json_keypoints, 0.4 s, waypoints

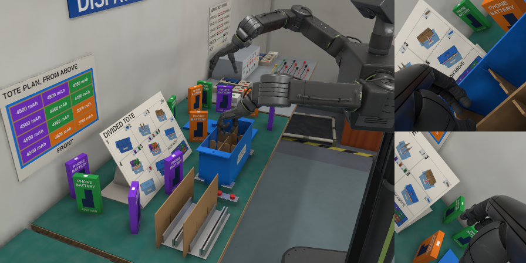R 561 -201 363, 0 0 -100, 100 0 0, 81, tips 13 -10 103, 18 89 104, 3 90 105, -11 90 102, -24 88 86. L 528 -39 166, 12 12 -98, -97 23 -9, 14, tips 13 -26 104, 20 -52 105, 6 -52 105, -9 -34 56, -18 -32 50. Base. Camera 462 1233 839, 12 -87 -47, -99 -15 2
{"right": {"points": [561.4, -201.9, 483.5, 511.0, -201.5, 363.5, 611.6, -201.4, 363.4], "thumb": [12.5, -10.4, 103.3], "index": [17.8, 89.0, 104.3], "middle": [3.3, 89.6, 105.3], "ring": [-10.5, 89.9, 102.2], "little": [-23.7, 87.8, 85.8]}, "left": {"points": [513.6, -54.1, 283.9, 511.9, -35.6, 164.1, 544.6, -43.3, 167.2], "thumb": [12.6, -26.0, 104.5], "index": [20.3, -52.5, 105.1], "middle": [5.6, -52.3, 105.3], "ring": [-8.8, -34.0, 56.0], "little": [-18.4, -32.4, 49.8]}, "base": [0.0, 0.0, 0.000]}

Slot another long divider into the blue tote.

{"right": {"points": [561.4, -201.6, 483.5, 511.0, -201.3, 363.5, 611.6, -201.2, 363.5]}, "left": {"points": [521.0, -32.6, 311.2, 512.3, -13.3, 190.7, 558.4, -24.2, 195.0], "thumb": [12.6, -19.0, 104.5], "index": [20.3, -59.5, 105.1], "middle": [5.6, -59.3, 105.3], "ring": [-8.9, -34.2, 56.0], "little": [-18.0, -32.5, 49.0]}, "base": [0.0, -0.1, 0.000]}
